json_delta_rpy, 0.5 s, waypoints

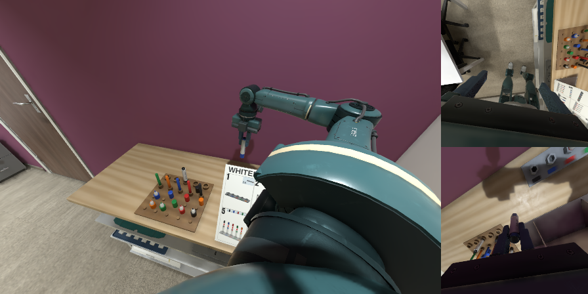R 332 -555 258, 1 1 -100, -99 -11 -1, 19. L 393 140 443, 0 0 -100, 0 -100 0, 110. Base. Head -52 36. Camera 83 -69 624, 50 -64 -59, -79 -62 0

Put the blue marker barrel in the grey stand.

{"right": {"position": {"x": -117.8, "y": -119.4, "z": -85.1}, "rotation": {"roll": -0.2, "pitch": 0.2, "yaw": -0.1}, "grip": 0.12}, "left": {"position": {"x": 0.1, "y": -0.1, "z": 0.0}}, "base": {"forward": 0.0, "left": 0.1, "turn_left": 0.0}}
